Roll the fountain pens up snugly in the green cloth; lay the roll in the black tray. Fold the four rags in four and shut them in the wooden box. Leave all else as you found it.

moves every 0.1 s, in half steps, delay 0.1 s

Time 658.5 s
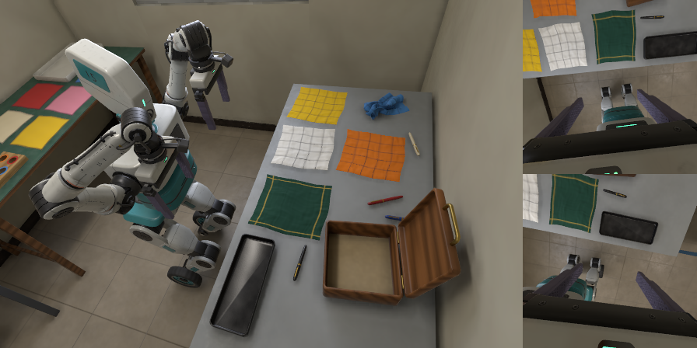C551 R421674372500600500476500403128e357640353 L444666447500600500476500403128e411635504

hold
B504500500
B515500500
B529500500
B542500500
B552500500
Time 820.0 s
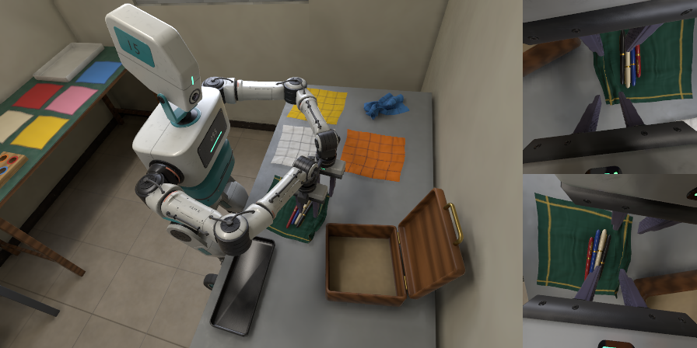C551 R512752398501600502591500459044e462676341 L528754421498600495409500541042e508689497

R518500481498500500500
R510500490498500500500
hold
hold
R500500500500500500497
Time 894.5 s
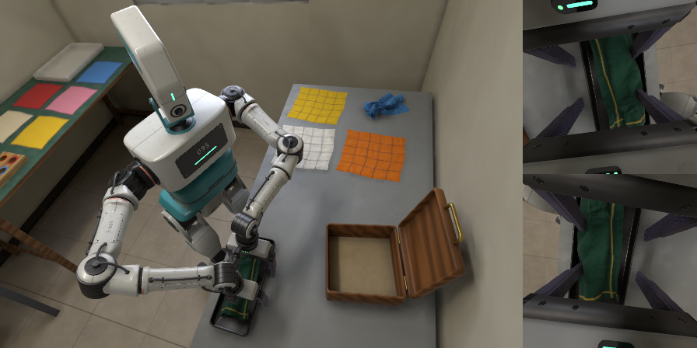C551 R454764329503599510596500471126e382670315 L460763352495599491404498529126e500692424

R518500494 L522512494
R518500494 L522512492
R516500493 L520508494
R515500495 L518506494
R515500495 L515504495
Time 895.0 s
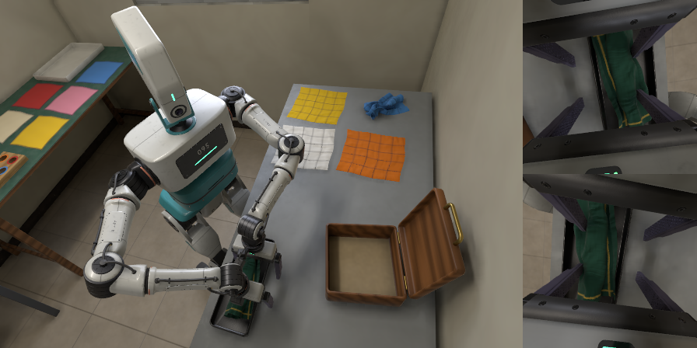C551 R459764328502599510596501471126e386670316 L465764350495599491404498529126e500693425

R513502497 L513504497
R507502497
hold
hold
hold
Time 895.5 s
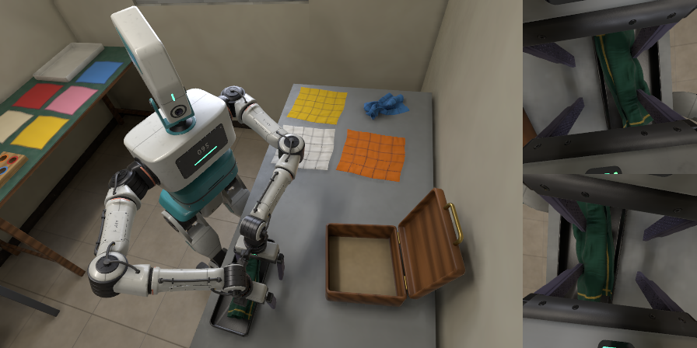C551 R461764327502599510596501471126e389671316 L467764350496599491404499529126e500693425

R498496500 L502498498
R498488500 L500490500
R496478499 L496480501
R496472501 L496470501e502474498
R495468503e491482502 L496468501e500476498
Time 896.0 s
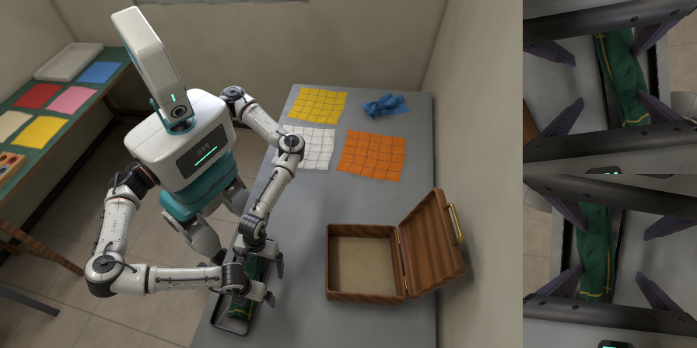C551 R460760327503599510596500471126e387670316 L467761350497599490404500529126e501692425

R495470503500500500481e493480503 L496470501500500500483
R496478501 L494478501
R494488501500500500460 L493486503500500500460
R494488501500500500460 L489488504500500500460
R491488502500500500460 L487488503500500500460
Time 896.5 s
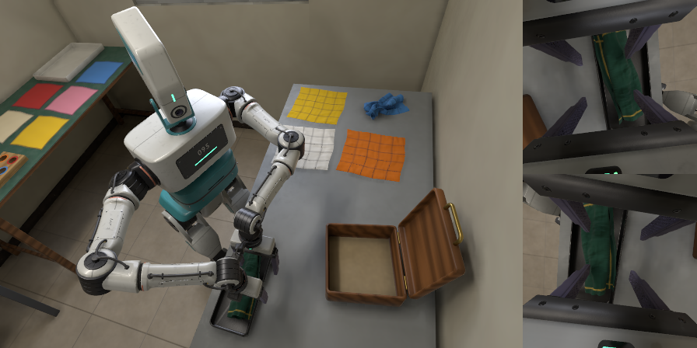C551 R459754328503599510596500471083e385666316 L465754350497599490404500529100e501687424

R491492504500500500460 L485492503500500500460
R489496504500500500460 L485496505500500500460
R489500504500500500478 L487500505500500500465
R489504504500500500492 L487504505500500500476
R491506502 L489506504
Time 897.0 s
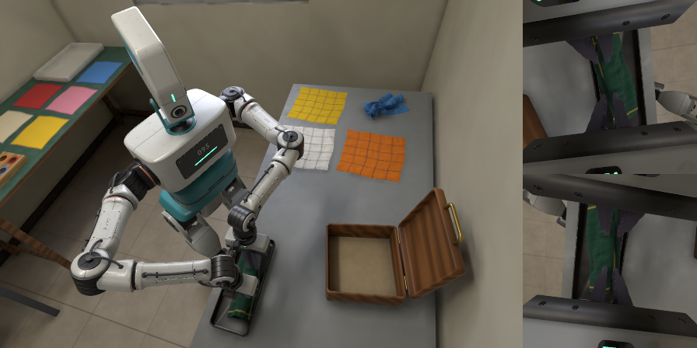C551 R456753329503599509596500471004e382665316 L461753352497599490404500529005e500686424

R493508503 L493506503
R496508501 L496506501
R498506500 L498506500
R500508500 L500510500
R500512500 L500512500
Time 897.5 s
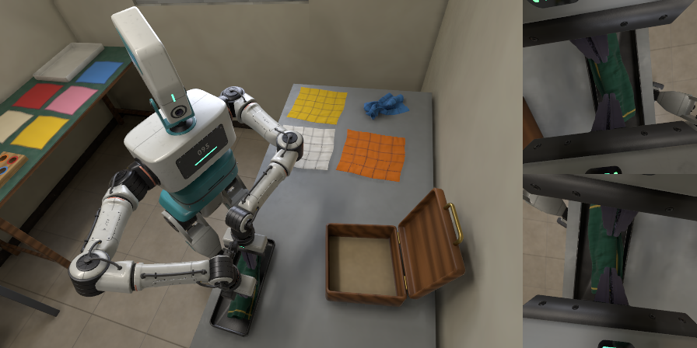C551 R454755329503599509596500471003e380666316 L460755352497599490404500529003e500687423

R500516500 L502516500
R500516500 L502516500
R500516500 L500516500
R500514500 L500514500
R500512500 L500514500
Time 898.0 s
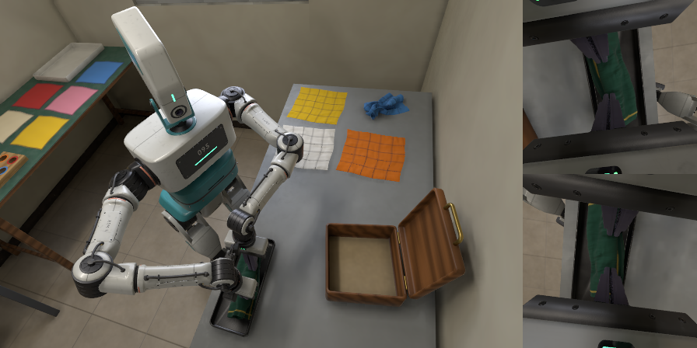C551 R454759329503599510596500471003e381668316 L460759352497599490404500529003e500690423

R500512500 L500512500
R500510500 L500510500
R500508500500500500497 L500508500
hold
hold
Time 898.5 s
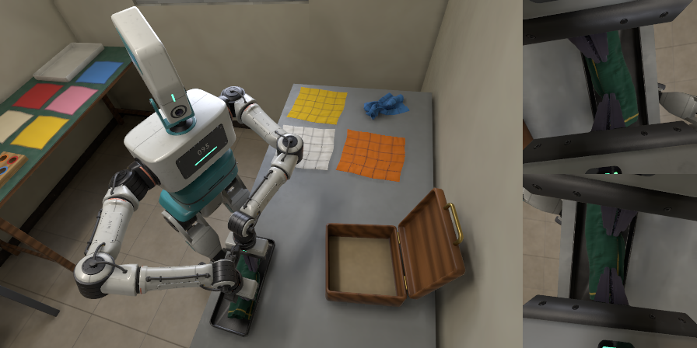C551 R455761329503599509596499471003e382669315 L460761352497599490404500529003e500691424

R500504500500500502509
hold
hold
R498504502502500500500
hold
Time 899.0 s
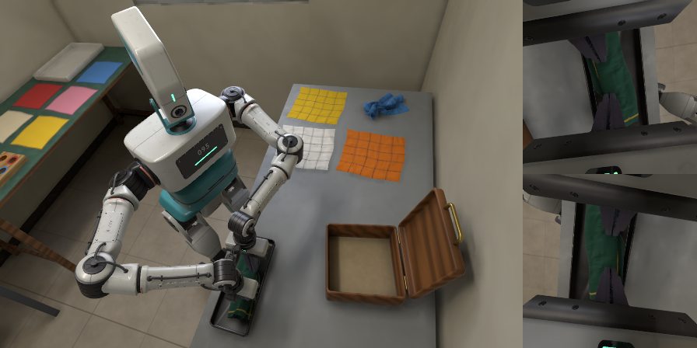C551 R455761329503600509596500471003e382669315 L460761352497599490404500529003e500691424

hold
hold
hold
L500504498
R496504501 L498504500
R494504501
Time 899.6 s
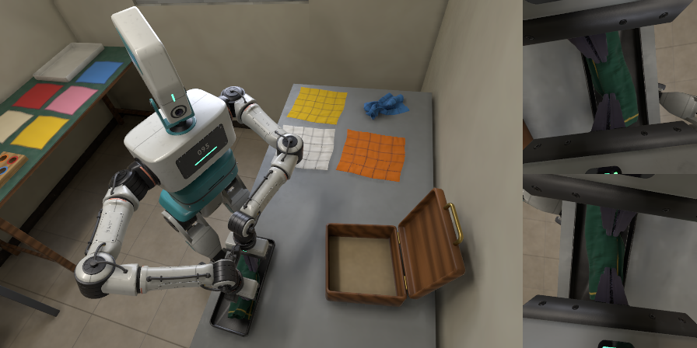C551 R455761329503600509596500471003e382669315 L460761352497599490404500529003e500691424

R491504502e494492501 L496504501
R489504504 L494504501
R487504505 L491504502
R487504505 L491504502
R485504505 L491504502
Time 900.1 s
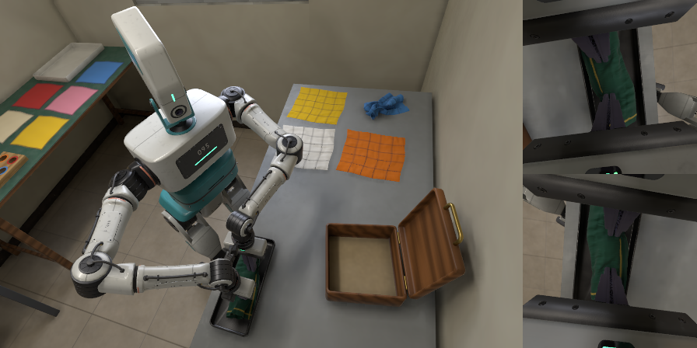C551 R452761330503600509596500471002e380668315 L458761352497599490404500529003e499691423

R485504505 L491504502
R487504503 L491504504
R489504504 L491504504
R487502503 L491504502
R487500503 L491504502
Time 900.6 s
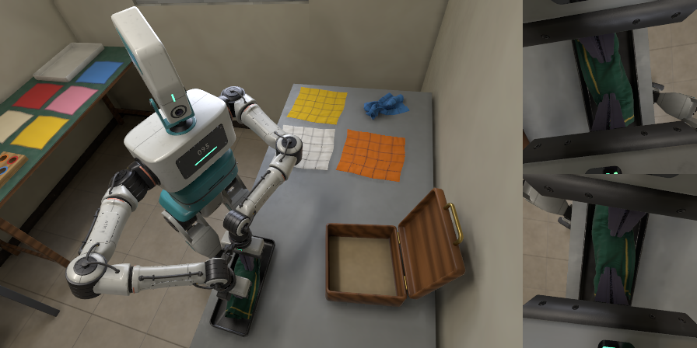C551 R449762331503599510596500471002e377668315 L456761353497599490404500529003e499692423

R487500503 L491504504e498492498
R489500504 L491504504e498492498
R487500505 L491504504e497500497
R487502505 L491504504
R489502504 L491504504
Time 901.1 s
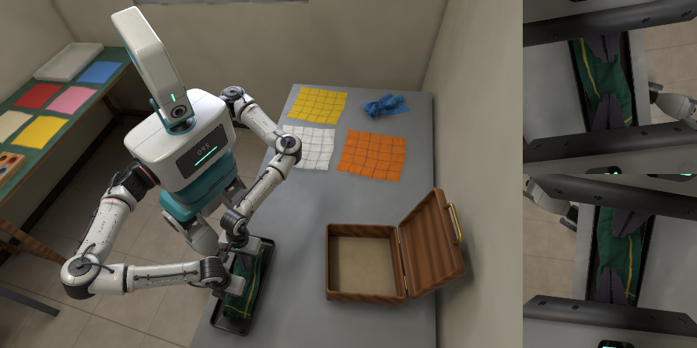C551 R445761332503599510596500471002e374668315 L454761354497599490404500529003e498690422

R489500504 L491504504
R487500503 L491504504
R489500502 L491504502
R491500502 L493504503
L495504503
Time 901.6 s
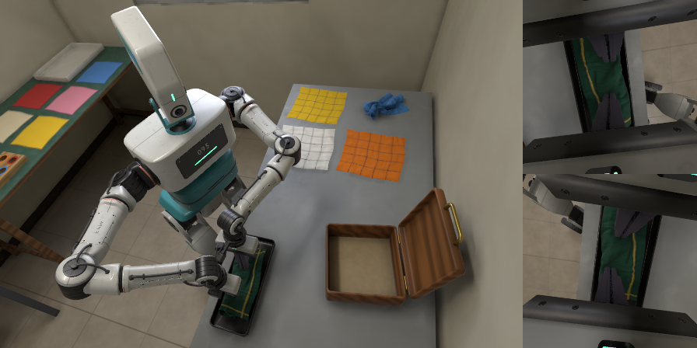C551 R442761333503599510596500471002e371669315 L452761354497599490404500529003e498691422

R498500500
hold
hold
R500494500 L498496502
R500484500500500500512 L498488502502500500512
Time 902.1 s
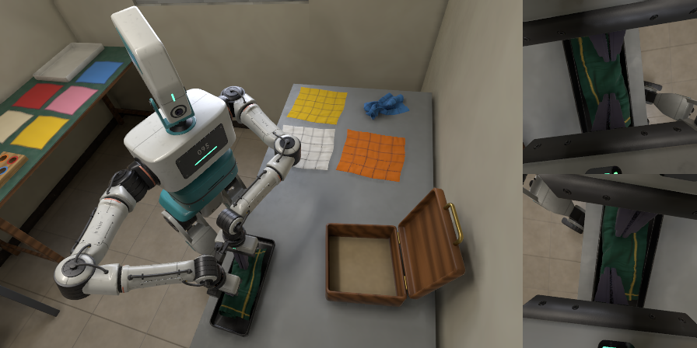C551 R441761333503599510596500471002e370669315 L451761355497599490404500529003e498691422

R500478500 L500480500
R500476500500500500521 L500476500500500500520
R500484492498500502500 L502482509502500500500
R500492482496500501525 L506490518504500499514
R500494473493500503500 L511494525505500497500
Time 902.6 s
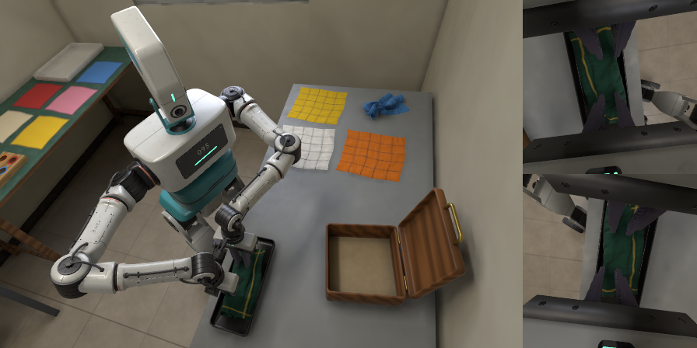C551 R441756332502600509596500471034e369667315 L452757356497600492404500529033e498689422

R499492465493500503514 L512492529507500497515
R500492463493500503500 L513492533509500498500
R499494465491500502508e503488503 L513492533509500498508
R500494471 L510494529507500497500
R501496478496500501500 L508496522506500499500
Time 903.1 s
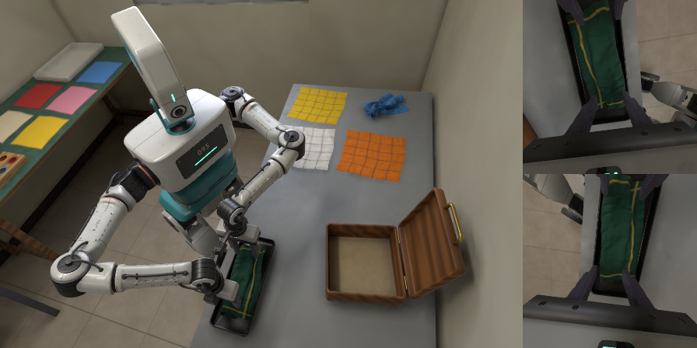C551 R442754323501600502596500471060e369666316 L455754364500600498404500529060e501687425

R499502487496500501500 L504500511
R499506496 L502506502
R500512500 L500514500
R500518500 L500518500
R500524500 L498522500
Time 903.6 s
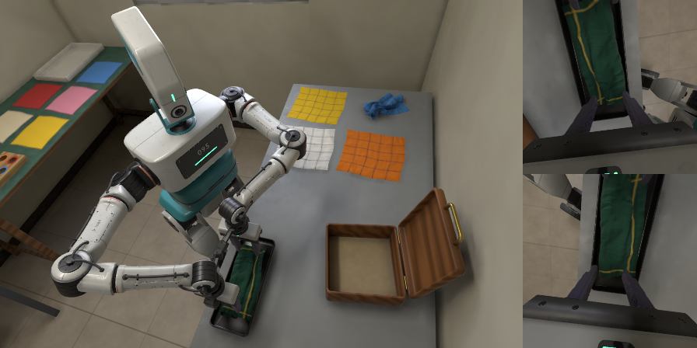C551 R441756320500600500596500471060e370665316 L456756366500600500404500529060e502688426

R500524500 L500524500
R500524500 L500524500e497504497
R500524500 L500524500
R500522500 L500522500
R500518500 L500518500
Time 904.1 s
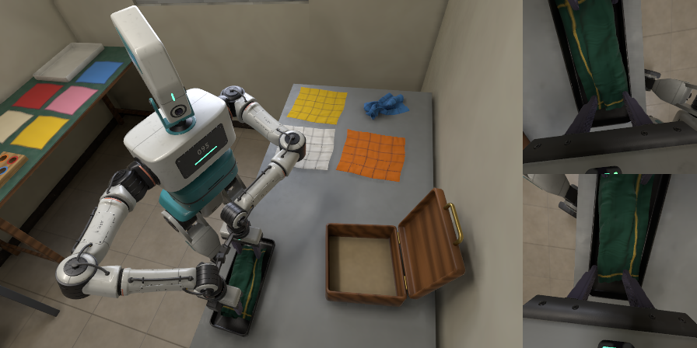C551 R441762320500600500596500471060e371668315 L455763367500600500404500529060e502690425

R500512500 L500512500
R500508500 L500508500
Re496508499
L500502500
hold
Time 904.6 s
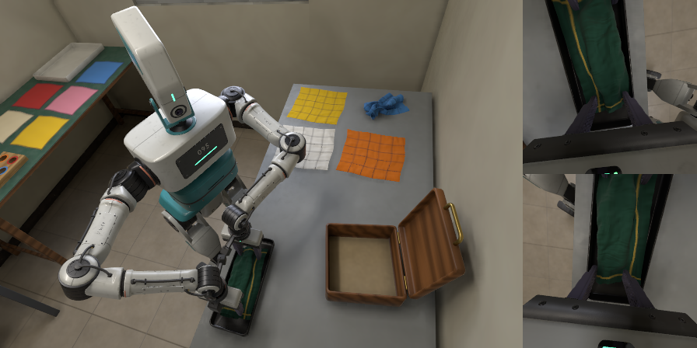C551 R441765320500600500596500471060e372670315 L456765366500600500404500529060e502692426

R500502500500500500494 L500502500500500498494
hold
hold
R500500500502500500497
hold
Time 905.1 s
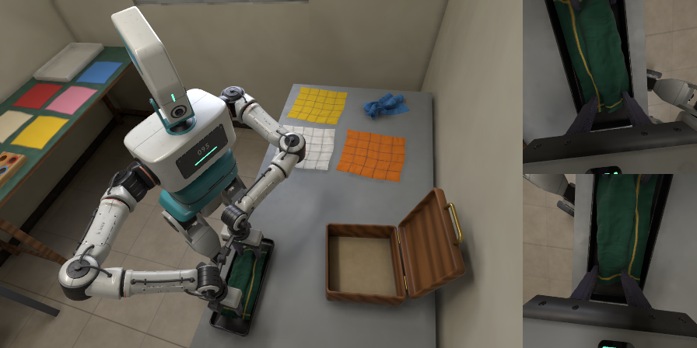C551 R442765320500600500596499471050e372670315 L455765367500600500404500529054e501692425

L500502498500500500497
hold
R500502500
R500502500500500502495 L500502500498500500495
hold
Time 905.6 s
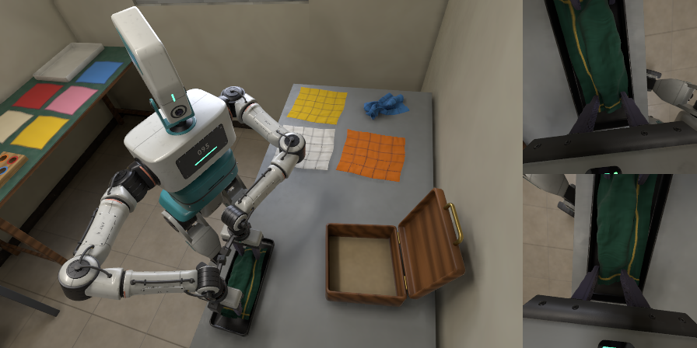C551 R442765320500600500596500471045e371670315 L455765366500600500404500529046e501692425

R500502502500500500500
hold
hold
hold
hold
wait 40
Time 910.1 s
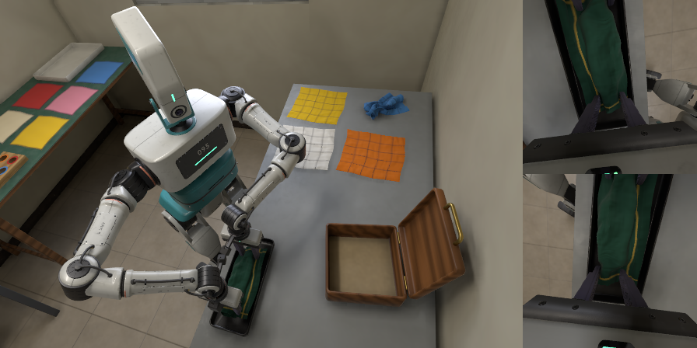C551 R442765321500600500596500471046e372670315 L455765366500600500404500529046e502692426

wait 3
R500502500500500500494 L500502498500500500494
hold
hold
L500502500500500498497
hold
hold
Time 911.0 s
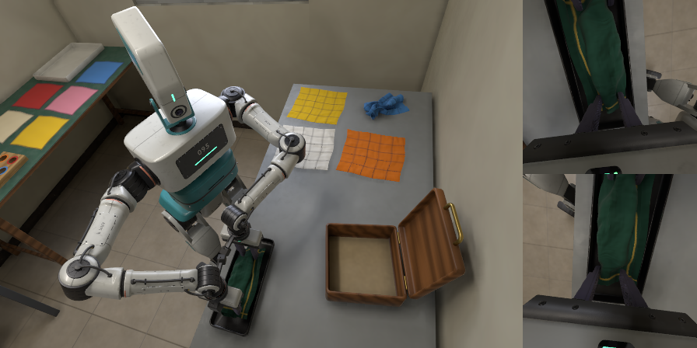C551 R442765321500600500596500471046e372670315 L455765366500600500404500529038e501692425

hold
R500500500500500500497
hold
hold
R500502500500500500494 L502502500500500500494
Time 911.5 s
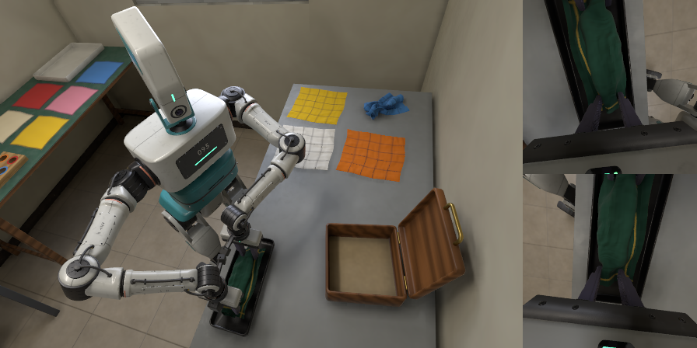C551 R442765321500600500596499471037e371670315 L455765366500600500404500529038e501692425

hold
hold
L500502498
hold
hold
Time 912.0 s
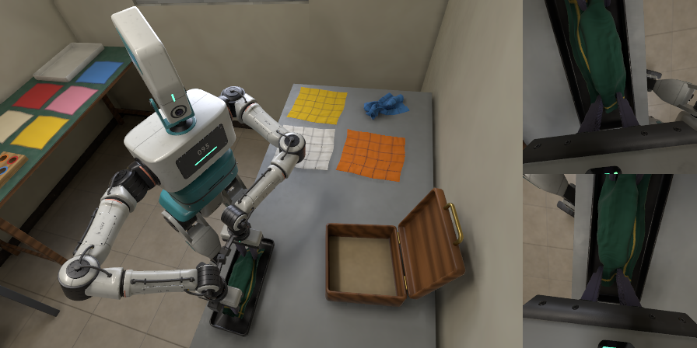C551 R442765321501600500596499471031e371670315 L455765366500600500404500529032e501692425

hold
hold
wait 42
R500502500502500502494 L500502500500500500494
hold
R500502500500500500500
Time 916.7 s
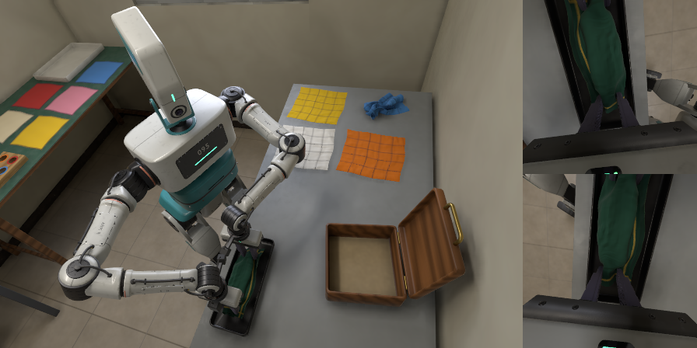C551 R442765321500600500596500471031e372670315 L455765366500600500404500529032e501692425

hold
L500502500498500500497
R500502500500500500497
L500502498500500500500
hold
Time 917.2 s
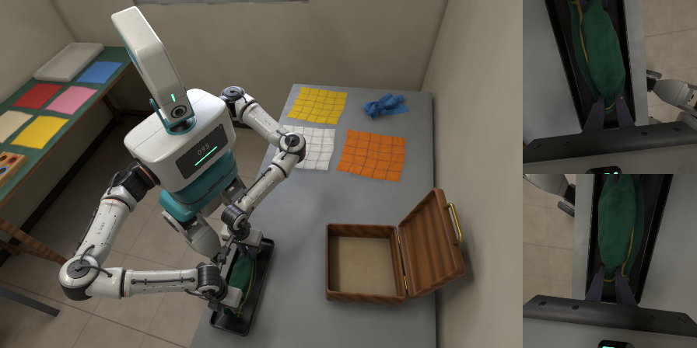C551 R442765321500600500596500471022e372670315 L455765366500600500404500529023e502692425

hold
hold
R500502500500500500495 L500502500500500500494
hold
R500502500500500500497
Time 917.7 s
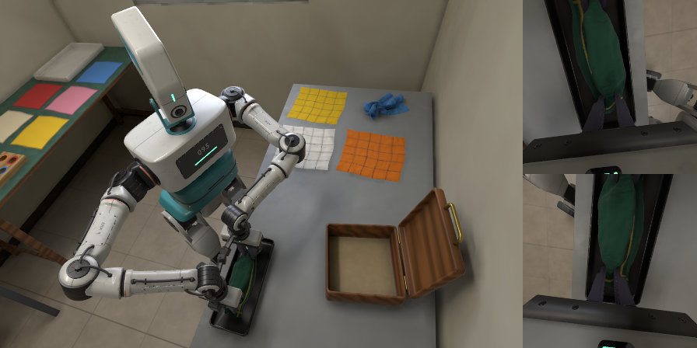C551 R442765321500600500596499471018e372670315 L455765366500600500404500529021e501692425

hold
R500502500502500502495 L500502500500500500494
hold
R500502500500500500500 L502502498500500500497
hold
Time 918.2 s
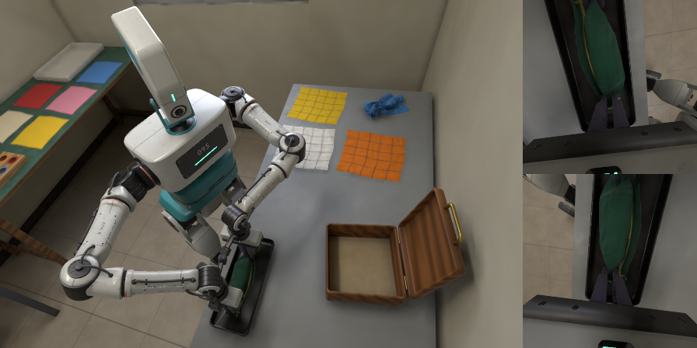C551 R442765321500600500596500471011e372670315 L455765366500600500404500529008e501692425

R500502500500500500496 L500502500500500498497
hold
R500502500500500500497 L500502500500500500500
hold
hold
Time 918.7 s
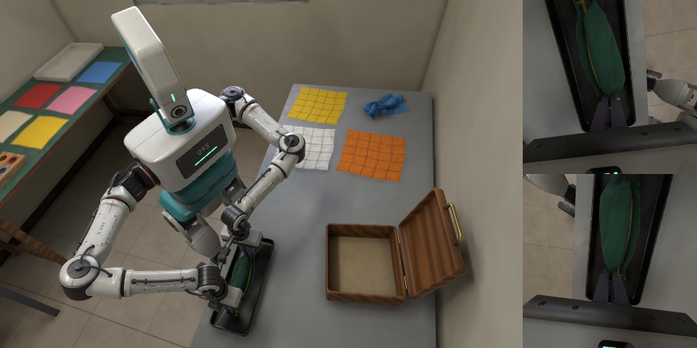C551 R442765321500600500596500471006e372670315 L455765366500600500404500529007e501692425

hold
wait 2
R500496500500500498500 L500496500498500498500
R500490500499500496500 L502488498499500496500
R502484498497500493500 L502484498497500493500
R504482499498500491504 L500482500498500491500
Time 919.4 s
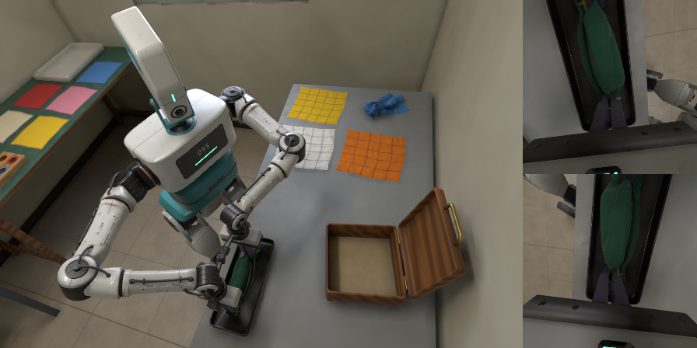C551 R441764321502600500596498471006e370670315 L456764366502600500404502529007e501691425

R504484499496500489500 L502484500496500489500
R504486499495500487500 L505488497497500487500
R507488497495500485500 L507488497495500485500
R507490495495500485500 L509490498495500485500
R509492496495500485500 L509492498495500485497
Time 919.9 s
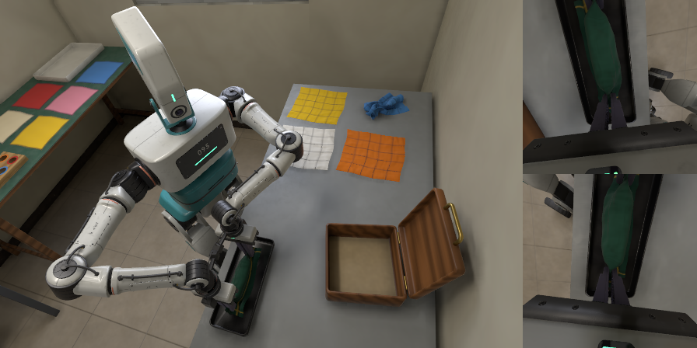C551 R443760320513599496595487471006e363670315 L457760366513599496405513529006e499687423

R511494496495500483500 L509492496495500483500
R511496496495500483500 L511494496495500483500
R511496496495500483500 L513496497494500482500
R513498497493500484500 L513498497494500482504
R513500497494500482500 L513500497495500483500
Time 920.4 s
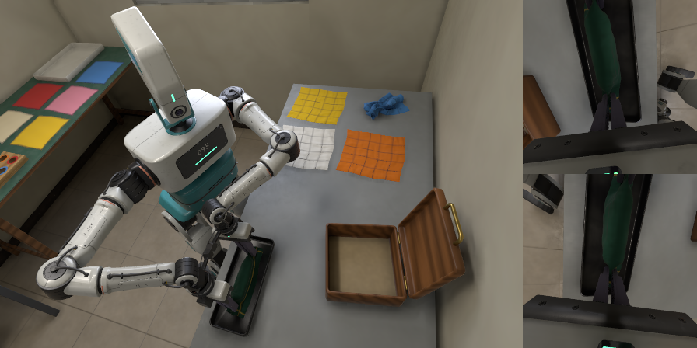C551 R446758319528596492591471472006e355672316 L459758365528596491408529528006e496683420

R513500497494500480500 L511500496494500482500e482488488
R513502497494500478500 L513502495492500480500e480484488
R513502495494500480500 L515502495494500478500
R513504495494500480500 L513504495496500481500
R513506495495500485500 L513504495495500485500
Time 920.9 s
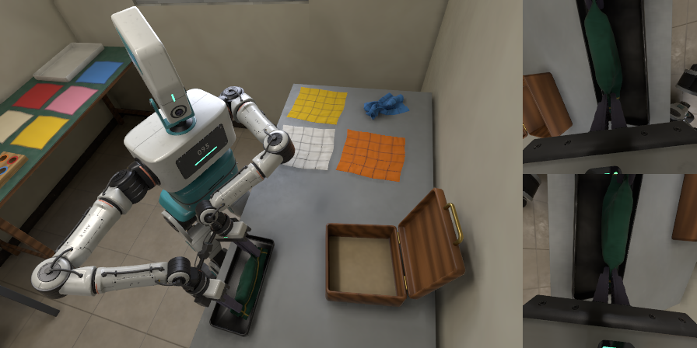C551 R449758318545588487585453474006e348676318 L463758364545588487415547525006e491680417

R513506497496500489500 L513506497496500489500
R511508498497500493500 L511510498
R507512497 L507514497498500498500
R505516497 L507516497
R504516499 L504516499
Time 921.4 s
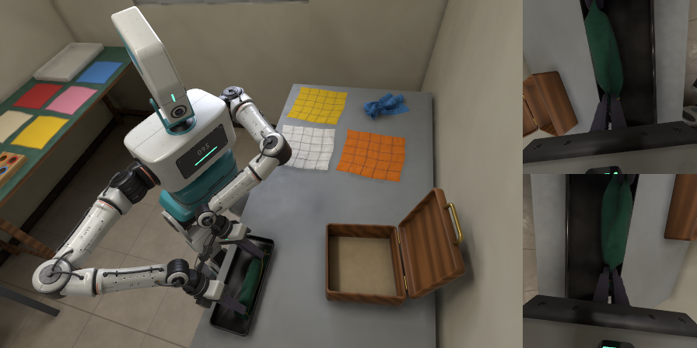C551 R452761318552584484580445476006e347679318 L466761363552584484420555524006e489681415

L502510500
hold
R500500500
hold
hold
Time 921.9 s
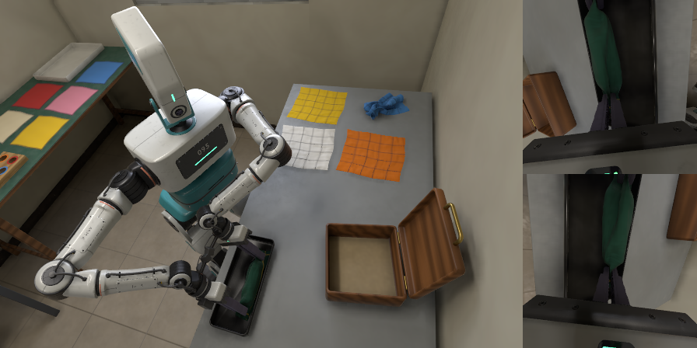C551 R453763317552584484580445476006e348679317 L467763363553584484420555524006e489682415

hold
hold
hold
R500500500500500500510 L500500500500500500510
R500500500500500500506 L500500500500500500506
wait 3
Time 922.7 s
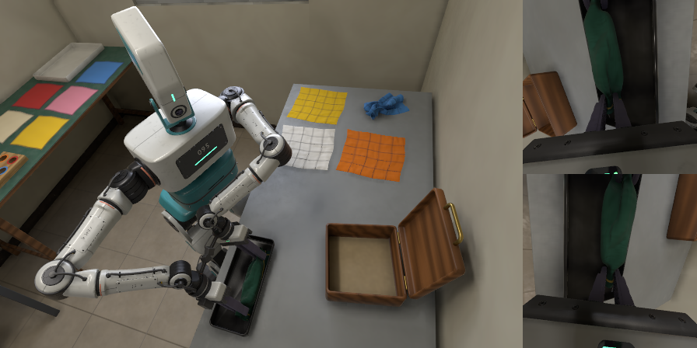C551 R453763317552584484580445476016e348679317 L467762363553584484420555524012e489682416

hold
R500498500500500500508 L500500500500500500508
R500496500 L500498500
R500494498500500500518 L500496500500500500518
R500492500 L500494500
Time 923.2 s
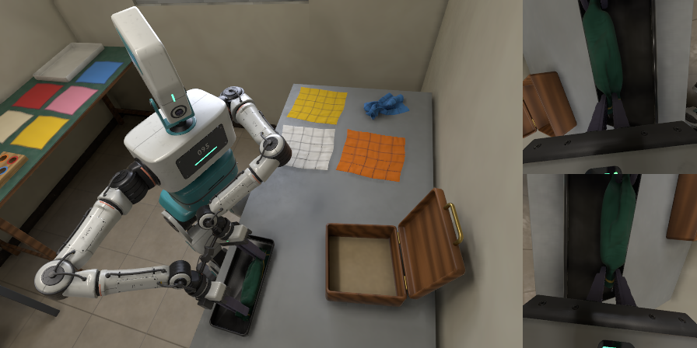C551 R453762317553583484580445476029e348679317 L467762363553584484420555524012e489682415

R498496500500500500510 L498494500500500500528
R496494501 L493496503
R493496503500500500508 L493500503502500500509
R493494503 L491498504
R491496502500500500504 L489500504500500502504
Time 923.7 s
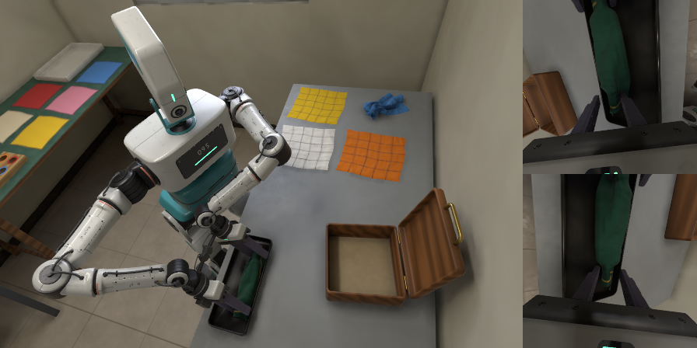C551 R452761318552584484580445476048e347679318 L466760363553583485420555524048e488681415

R489496504 L485500503
R489494504 L487498503
R491490502502500502500 L493492503502502502500
R498486502503500507500 L498486502501502506500
R500480500504500509500 L498478500502500511500
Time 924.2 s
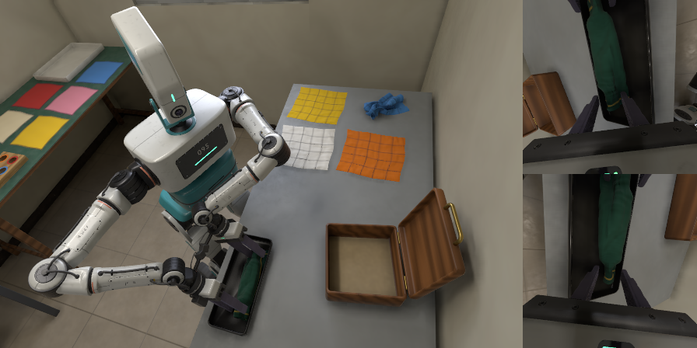C551 R449758318551584485581446475052e344679319 L463759364551585484419553525052e488681415

R498476500506500511497 L498474500501500513497
R496476501507498514500 L496476499503500515500
R497478503509498516500 L496480499503502517500
R501484506508498518500 L497484495503502517500
R504490509508500518487 L498488489502502519486
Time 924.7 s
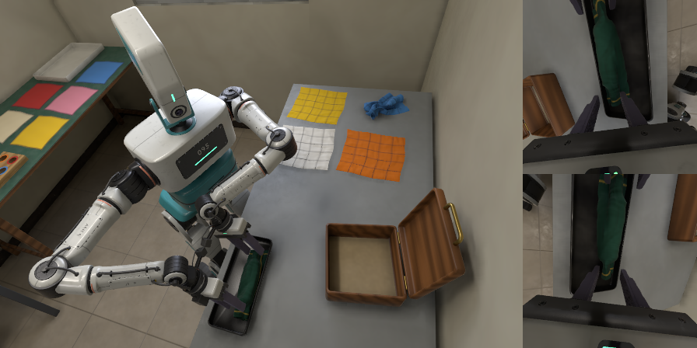C551 R449752319540591491587459473049e348675318 L462752363539591485413541526049e494679419

R508492512508500518500 L501492484504500519500
R513492515509498516493 L502494480504500519494
R517494516509498516500 L501494476502500521500
R517496518510500519493 L503496474502502521493
R517498518510500519500 L505498475502502519500
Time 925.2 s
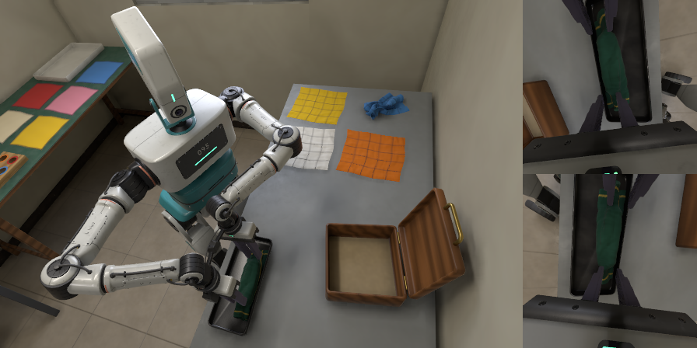C551 R452750323524597499593476472022e361670315 L462750358520597488407523528022e498680422

R517498516509500516491 L503498476502500519491
R515502515509498516500 L502502480502500519500
R512504513509498516495 L502504482503500517495
R510508510507500514500 L503508484501500515500
R509508508504500509500 L501508488501500513500
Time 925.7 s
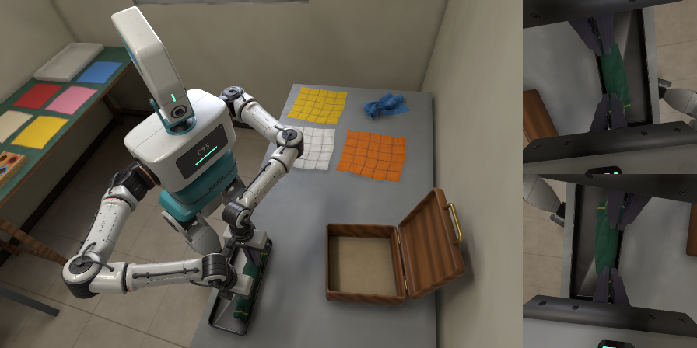C551 R456751327508599507596494471006e376667315 L464751352503599490404506529007e500684423

R507506506503500507500 L502506492500500508500
R503504505503500505500 L499504494499500506500
hold
R500500500500500500503 L500500500500500500503
R500500500500500500503 L500500500500500500503
